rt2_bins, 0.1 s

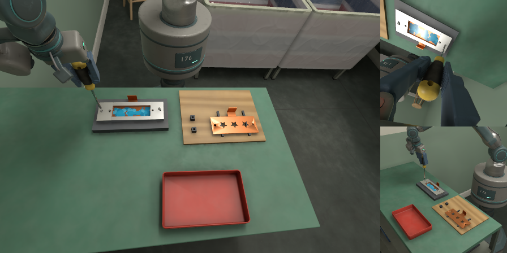R 367 -469 195, -23 13 -96, -26 -96 -7, 30. Base. Camera 818 -427 604, -41 33 -85, 47 88 11

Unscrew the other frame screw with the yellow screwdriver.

0 128 128 128 128 128 128 254 128 128 128
